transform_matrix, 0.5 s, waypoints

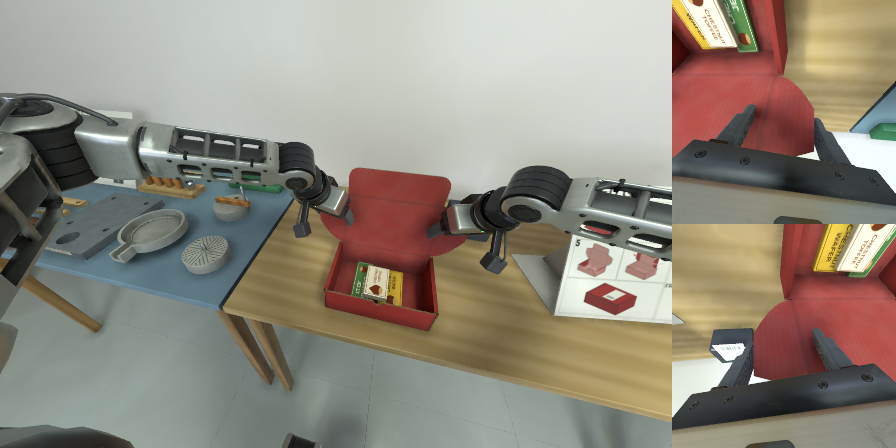R 542 -141 924, 53 17 -83, -29 96 1, 76. L 544 126 924, 53 -18 -83, 31 95 -1, 76. Base. Camera 123 20 1261, 74 18 -64, 24 -97 0
right matrix: -0.796 -0.293 0.530 0.542 -0.239 0.956 0.169 -0.141 -0.557 0.008 -0.831 0.924; gripper: 0.076
left matrix: -0.793 0.309 0.525 0.544 0.254 0.951 -0.177 0.126 -0.554 -0.007 -0.832 0.924; gripper: 0.076
base: 0.000 0.000 0.000

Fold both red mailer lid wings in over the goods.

right matrix: -0.823 -0.017 0.568 0.523 -0.015 1.000 0.009 -0.133 -0.568 -0.001 -0.823 0.926; gripper: 0.074
left matrix: -0.821 0.041 0.569 0.525 0.033 0.999 -0.024 0.119 -0.570 -0.001 -0.822 0.926; gripper: 0.074
